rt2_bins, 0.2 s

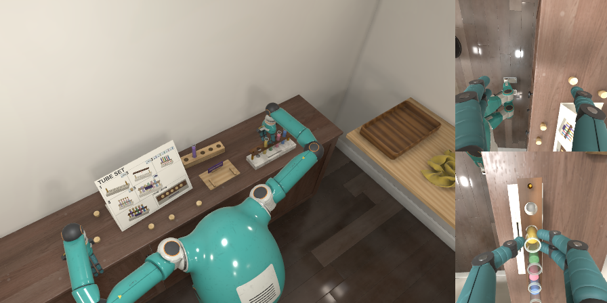R 426 -534 944, 2 1 -100, 100 0 2, 19, tips 0 -18 145, 12 17 146, -12 17 147. L 298 502 976, 0 -1 -100, 100 1 0, 126, tips 0 75 145, 12 -74 147, -12 -74 147. Base. Camera -480 374 2382, 52 -37 -77, -56 -83 2

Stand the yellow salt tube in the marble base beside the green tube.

0 128 128 128 128 128 128 196 128 123 128 128 132 128 128 132 128 128 128 128 128 128 128 0 128 128 128 128 128 128 128 128 128 128 128 128
